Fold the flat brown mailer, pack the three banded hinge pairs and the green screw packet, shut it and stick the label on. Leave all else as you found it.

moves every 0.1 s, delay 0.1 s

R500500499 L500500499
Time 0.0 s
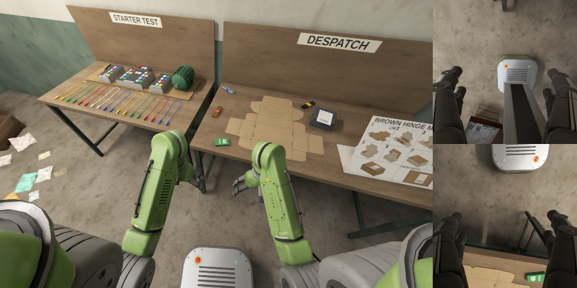C552 R535660314500600500400500504126t518426647i518574647m482574647r482426647e549619241 L467651316500600500600500496126t518574647i518426647m482426647r482574647e450614246

B503499498
B511497494
B522494487
B533490481
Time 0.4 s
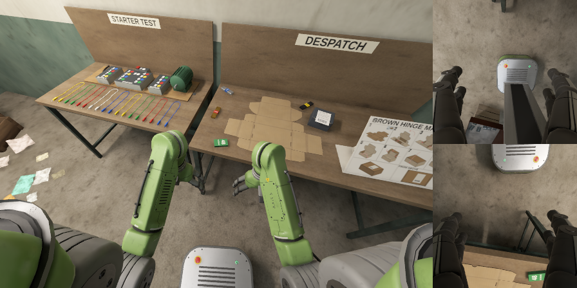C552 R536660315500600500400500504126t518426647i518574647m482574647r482426647e549619242 L467651317500600500600500496126t518574647i518426647m482426647r482574647e450615246

B543487475
B551484471
R502501503 L502500503 B555483468
B557482467
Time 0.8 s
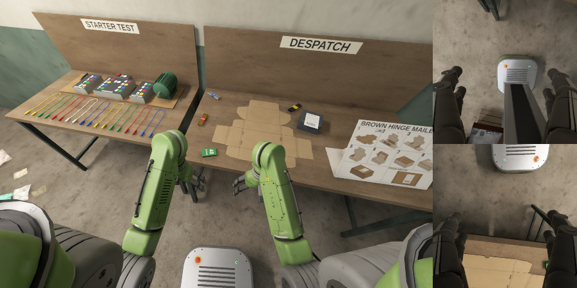C552 R536660314500600500400500504126t518426647i518574647m482574647r482426647e548619239 L467651316500600500600500496126t518574647i518426647m482426647r482574647e449615243

B557482467
B554483468
B550485470
B543487474
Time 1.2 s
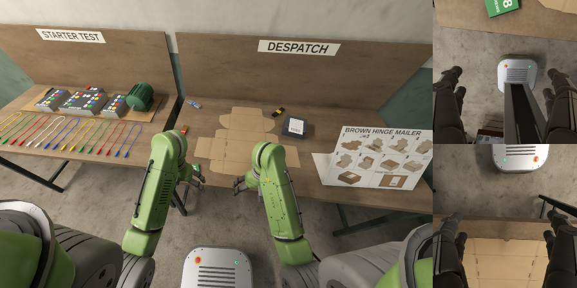C552 R535661314500600500400500504126t518426647i518574647m482574647r482426647e548619239 L467651316500600499600500496126t518574647i518426647m482426647r482574647e449614242

B535489479
B525493486
B514496492
hold
